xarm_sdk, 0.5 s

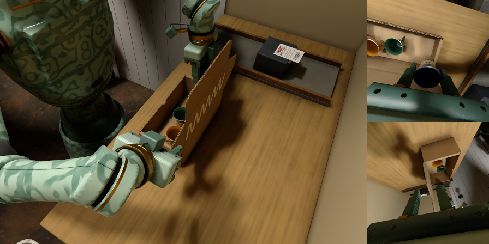R 597 -183 214, -5 74 -68, -100 -4 4, 37. L 515 117 140, 7 1 -100, -3 100 1, 53. Base. Camera 766 -397 669, -31 50 -81, 85 52 0
right.set_servo_cartesian([596.6, -183.5, 214.3, 176.9, 47.4, -90.0])
right.set_gripper_position(282)
left.set_servo_cartesian([514.8, 117.2, 140.3, 179.6, 3.9, -178.1])
left.set_gripper_position(407)
base.move(0.0, 0.0, 0.0)

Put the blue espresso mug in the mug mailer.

right.set_servo_cartesian([596.4, -183.4, 214.5, 176.9, 47.4, -89.9])
left.set_servo_cartesian([527.3, 81.1, 95.7, 180.0, 4.1, -178.1])
left.set_gripper_position(321)
